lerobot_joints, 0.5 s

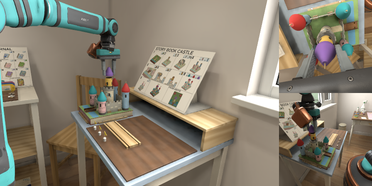R joints -47 -2 97 -1 84 -60, 460 419 228, 2 -1 -100, -96 -29 -2, 42. Camera 335 -547 415, 28 91 -29, 96 -28 4
{"j1.pos": -46.8, "j2.pos": -2.1, "j3.pos": 97.0, "j4.pos": -1.1, "j5.pos": 84.4, "j6.pos": -60.1, "grip.pos": 38}

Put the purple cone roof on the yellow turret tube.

{"j1.pos": -46.8, "j2.pos": -2.1, "j3.pos": 97.8, "j4.pos": -0.8, "j5.pos": 83.5, "j6.pos": -60.1, "grip.pos": 36}
